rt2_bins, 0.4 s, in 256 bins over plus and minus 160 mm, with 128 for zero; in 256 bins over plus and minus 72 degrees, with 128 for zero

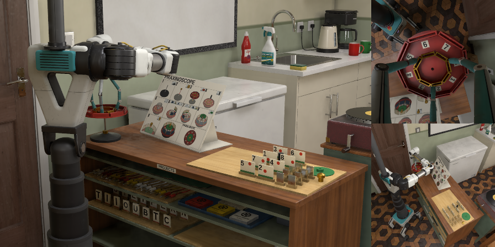R 571 77 956, 1 0 -100, 98 20 1, 96, tips 0 -55 199, 47 27 200, -48 28 199. Base. Camera -1827 -902 1543, 94 24 -25, 24 -97 0

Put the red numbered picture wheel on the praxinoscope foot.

0 128 128 123 128 128 128 136 128 128 128 128 128 128 128 128 128 128 128 128
